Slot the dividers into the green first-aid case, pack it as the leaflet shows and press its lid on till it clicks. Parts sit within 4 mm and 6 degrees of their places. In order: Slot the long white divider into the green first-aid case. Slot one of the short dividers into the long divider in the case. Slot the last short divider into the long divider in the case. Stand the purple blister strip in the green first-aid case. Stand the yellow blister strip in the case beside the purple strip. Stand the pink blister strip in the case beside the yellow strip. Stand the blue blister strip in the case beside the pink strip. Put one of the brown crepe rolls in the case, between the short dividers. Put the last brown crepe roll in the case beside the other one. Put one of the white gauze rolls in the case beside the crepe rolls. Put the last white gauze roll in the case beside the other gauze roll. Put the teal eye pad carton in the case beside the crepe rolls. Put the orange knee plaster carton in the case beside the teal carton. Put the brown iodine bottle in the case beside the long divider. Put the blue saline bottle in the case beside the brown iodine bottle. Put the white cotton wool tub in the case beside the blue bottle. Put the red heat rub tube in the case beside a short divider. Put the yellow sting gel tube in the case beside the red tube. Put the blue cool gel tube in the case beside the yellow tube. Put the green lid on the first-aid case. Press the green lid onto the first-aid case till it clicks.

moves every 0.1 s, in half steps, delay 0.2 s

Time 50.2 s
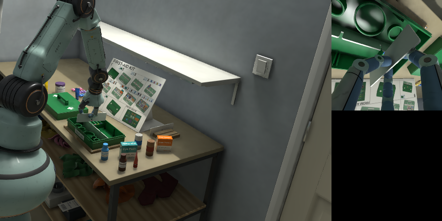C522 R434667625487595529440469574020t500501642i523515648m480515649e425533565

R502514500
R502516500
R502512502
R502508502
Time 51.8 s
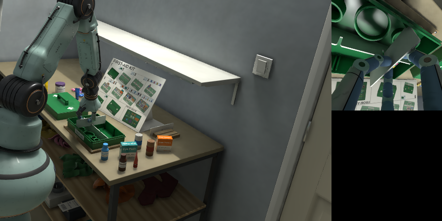C522 R433672624494594534438470573020t500501642i523515648m480515649e425535568

R500528500
R498526500
R498524498t500497500
R498516498t500494501
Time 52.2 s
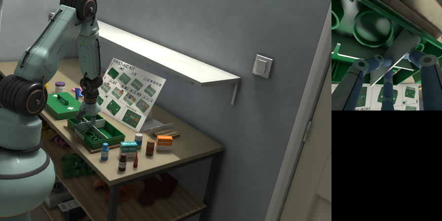C522 R434679625494594534438470573021t500502642i523515648m479516649e427540573

Rt500494501i500498500m503496499
Rt500497500
Rt500505497m504498499
Rt500507497i506503500m494503500
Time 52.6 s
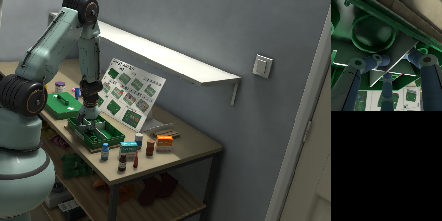C522 R433681625495594534438470573022t500496643i523514648m478514649e428541574

Rt500504500i505503500m495503500
R500500498t500502501m495502500
Rt500502501i505503500m494502500
Rt500501501i506503500m493502500
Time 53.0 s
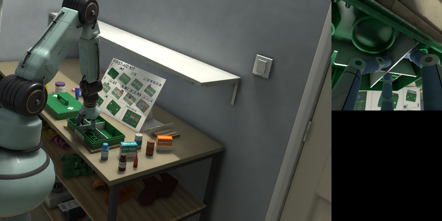C522 R433681624495594534438470573025t500501641i526516648m475517649e428541574

Rt500501499i507503500m493502500
Rt500495501i506503500m493503500
Rt500494502m496503500
Rt500494502
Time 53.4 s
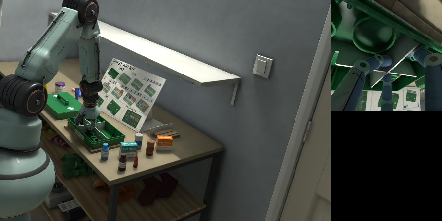C522 R434681624495594534438470573035t500501642i532519649m468519649e428541574

Rt500499500i502501499m499501499
Rt500501499m499500499
Rt500503498i501500499m498500499
Rt500504498i501500499m499500499
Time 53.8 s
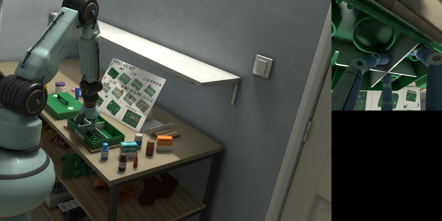C522 R433681624495594534438470573042t500497644i536522648m464522649e428541574

R500496500m499500499
R506478504
R513458511504500500500m500500499
R532448523508500499500
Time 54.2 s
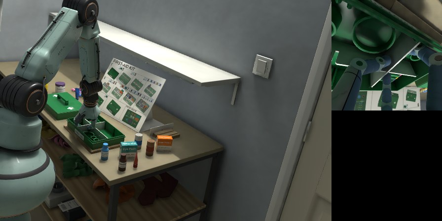C522 R434680624494594534438470573042t500501642i537522647m463522647e427540573

R551446534508500497500
R561446543510500497500
R565448545512500497500t500501499
R567448544512500497500
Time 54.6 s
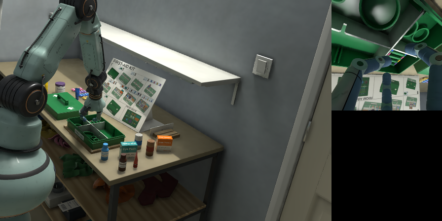C522 R442669630496592539438467571042t500501642i537522647m463521647e428535566

R569448542512500499500
R579450539514500501500t500500499
R590458531516498503500t500500499
R601468522518498505500
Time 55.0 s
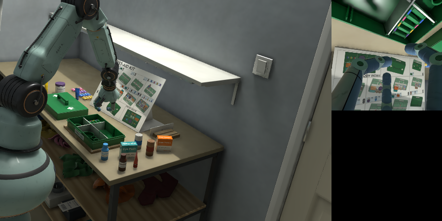C522 R455658638497589546437463568042t500502641i537522647m463521647e430535563

R613476513519498510500t500499500
R620488504521496514500
R625498494523496516500t500499500
R629508488527494518500
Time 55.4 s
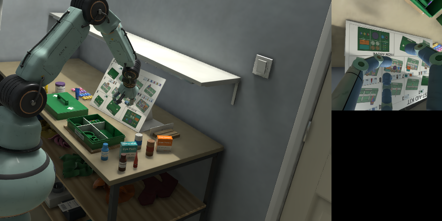C522 R476651643492582556438452562042t500501640i537522647m463522647e440539562

R627518488530494525500
R615540489539492533500t500501499
R595560492541490535500
R562576501514490521500t500501499
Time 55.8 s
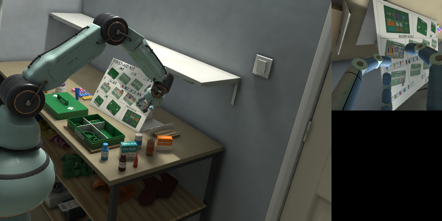C522 R504651642477568570444432548042t500501640i537522647m463522647e461556560

R529580512478492502500t500501499
R510564521449496482500t500501499
R510546521434500467500t500502499
R509530517442500467500t500501499
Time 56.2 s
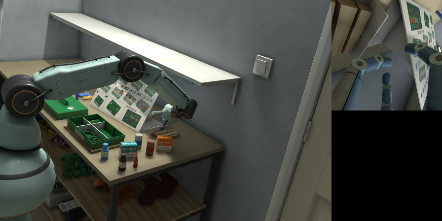C522 R518668642462562569451424542043t500502639i537522647m463522647e475587563

R507526515460500477500t500499500
R503518508479502488500
R500506502492502495500
hold
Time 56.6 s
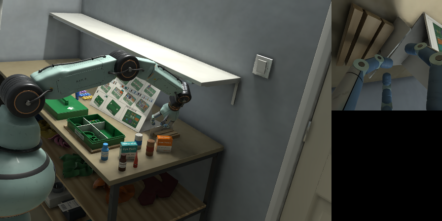C522 R520676644477588541439454565043t500503638i537522647m463522647e470588571

hold
R500516500500498500500t500500499
R500530500500496498500
R500532502t500501499
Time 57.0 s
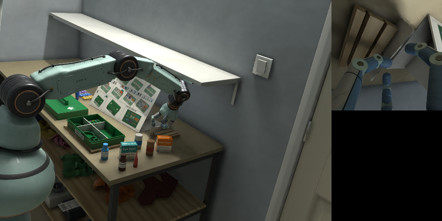C522 R521676644478589540439456566043t500502638i537522647m463522647e470588571

R498526504t500501499
R498516504t500502499
R498504502t500501499
Rt500501499
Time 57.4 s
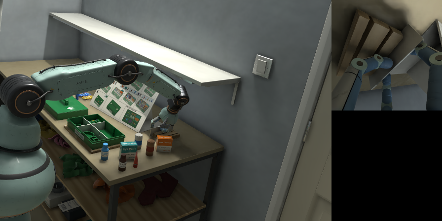C522 R520682644478589540438456565043t500503637i537522647m463522647e470592572

Rt500501499
Rt500501499m504498500
Rt500501499i496497500m502499501
Ri498498501m502499501
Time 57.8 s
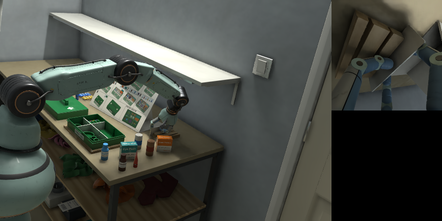C522 R520682644478589540438456565044t500504636i537522647m463522647e470592572

Rt500498500m502498501
Rt500496501
Rm502499501
Rt500500499m503499501
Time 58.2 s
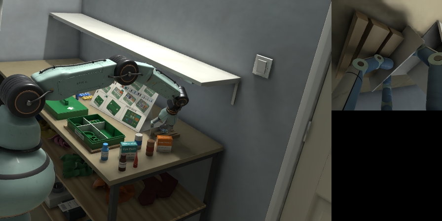C522 R520682644478589540438456565040t500503636i536521648m466520648e470592572

Rt500503498
Rt500504497m502499501
Rt500503498m503498501
Rt500502498m503498500
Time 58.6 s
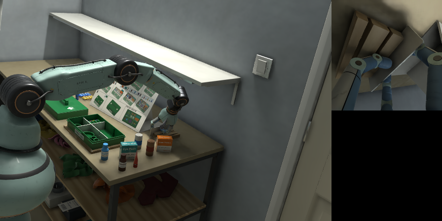C522 R520682644478589540438456565037t500502635i536521648m468519649e470592572

Rt500502498m504497500
Rm504497499
Rt500502498m504497500
Rt500503498
Rt500504497m502498500
Rt500504497
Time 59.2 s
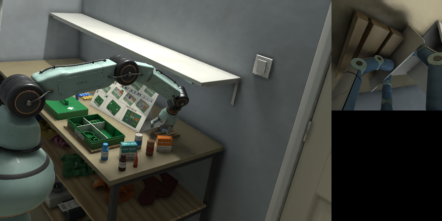C522 R520682644478589540438456565037t500505633i536521648m472517650e470592572

Rt500505496
Rm501497499
hold
hold
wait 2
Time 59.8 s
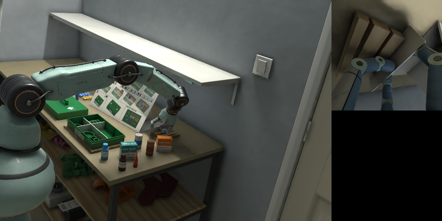C522 R520682644478589540438456565038t500506631i536522648m472518649e470592572

R500488500
R502474500
R502466500t500499500
R500470500t500497501
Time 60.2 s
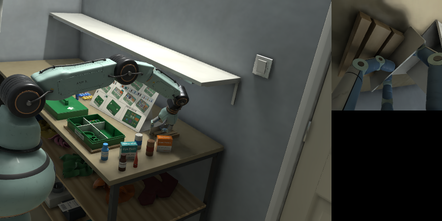C522 R520681644478589540438456565039t500507631i536522648m472518649e470591572

R500482502t500496501
hold
R500500500t500500499
Rt500503498m501499500
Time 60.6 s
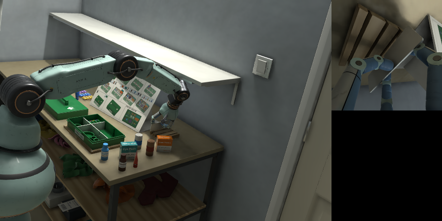C522 R520676645478589540438456565034t500503632i535520648m473515649e469587571

Rt500505497m501499500
Rt500507495m502499500
R502500498502500500500t500507495i499499500
R521492484518500503500t500507495
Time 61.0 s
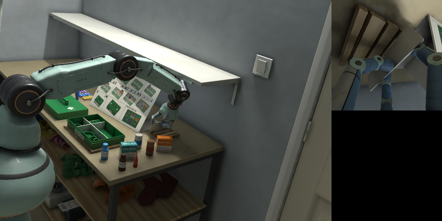C522 R520675644478589540438456565036t500505631i535521648m473516649e469587571

R545482464538500505500m501496499
R566476447554500506500i499499500
R575474442562500507500t500503498
R581474438564500507500t500502499
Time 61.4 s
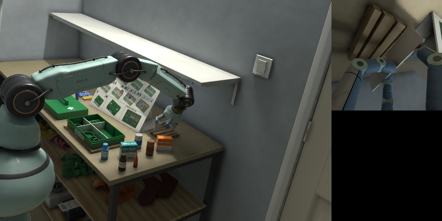C522 R527672640476579556439443555039t500508629i535522648m473519649e473587566

R582476434560502507500
R573488422530506506500
R559504411493508507500
R540522405454508502500
